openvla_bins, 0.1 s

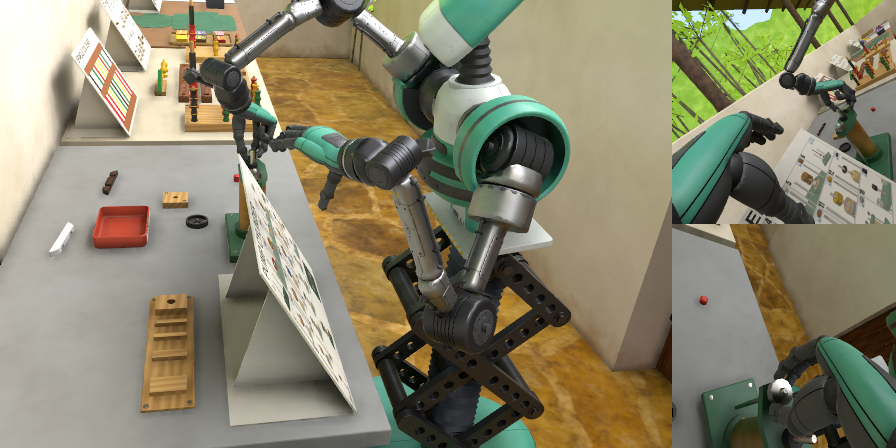R -187 -156 1419, -6 89 45, 57 -34 75, 24, tips 12 26 124, 23 65 124, 6 65 124, -10 43 56, -22 42 51. L -49 -83 1063, -45 48 75, 49 84 -23, 96, tips 15 12 123, 21 -106 124, 4 -106 125, -13 -107 122, -28 -104 102. Base. Camera 1536, 7 -89 -46

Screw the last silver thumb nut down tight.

128 128 128 128 127 128 23 127 121 130 128 130 128 128 130 128 128 128 128 128 128 128 128 128 128 128 128 128 255 128 128 128 128 128 128 128 128 128 128 128 128 128 128 128 128 128 128
